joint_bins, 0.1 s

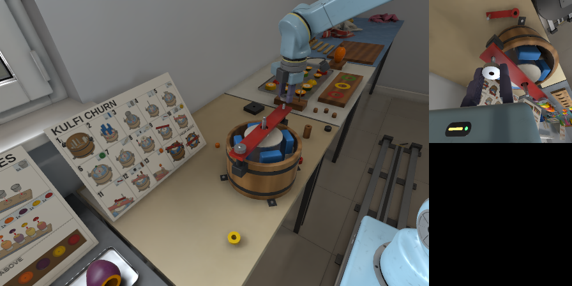R joints 61 26 44 103 -40 70 -88, 475 -222 229, 0 0 -100, -87 50 0, 28. Torso joints 472. Base. Camera 243 393 564, 52 -59 -62, -78 -62 -6

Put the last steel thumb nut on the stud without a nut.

128 129 127 128 128 126 129 0 128 128 128 128
